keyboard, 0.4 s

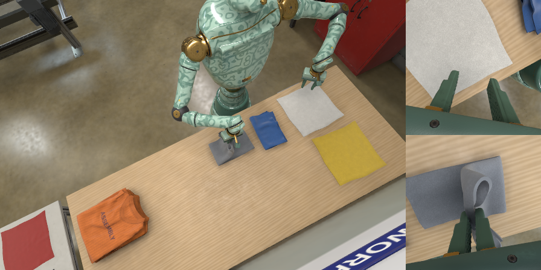R 36 1220 428, -13 99 -7, -89 -14 -44, 8. L 491 1177 727, -3 100 -8, -95 0 32, 42. Base. Camera 2189, -9 93 36, 100 9 0

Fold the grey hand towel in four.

R> x3 B 0 16 0.0
